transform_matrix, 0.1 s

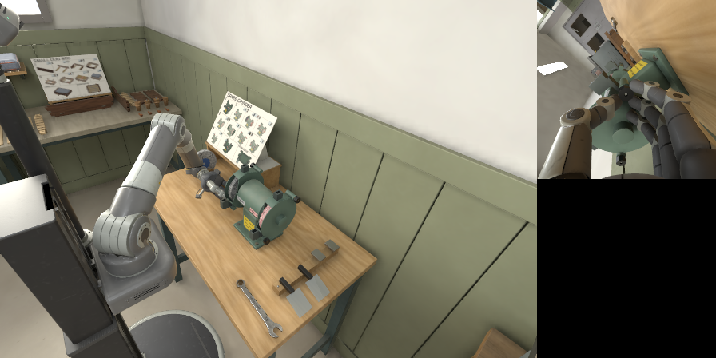R 487 165 112, 9 -99 -5, 69 10 -72, 10, tips 0 -20 176, 30 14 178, 0 13 179, -30 12 178. Base. Camera 34 -645 882, 52 62 -58, 79 -61 5
matrix: -0.717 0.691 0.090 0.487 -0.027 0.102 -0.994 0.165 -0.697 -0.715 -0.054 0.112; gripper: 0.010; thumb: 0.000 -0.020 0.176; index: 0.030 0.014 0.178; middle: 0.000 0.013 0.179; ring: -0.030 0.012 0.178
base: 0.000 0.000 0.000

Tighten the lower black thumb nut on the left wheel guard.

matrix: -0.656 0.750 0.086 0.485 -0.018 0.098 -0.995 0.165 -0.754 -0.655 -0.051 0.113; gripper: 0.009; thumb: 0.000 -0.015 0.174; index: 0.030 0.011 0.176; middle: 0.000 0.010 0.177; ring: -0.030 0.006 0.177
